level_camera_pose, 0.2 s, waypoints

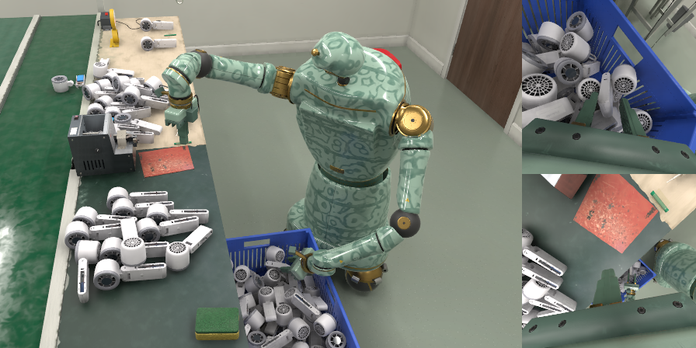R -210 802 1235, 0 100 0, 39 0 92, 0. L 133 1317 1214, -51 66 55, 56 -23 79, 38. Camera 1685, 2 60 80, 100 -3 0
R447700559500600500539500592000 L533829554449566555556477579038

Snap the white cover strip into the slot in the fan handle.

L537821550448565555556477579038
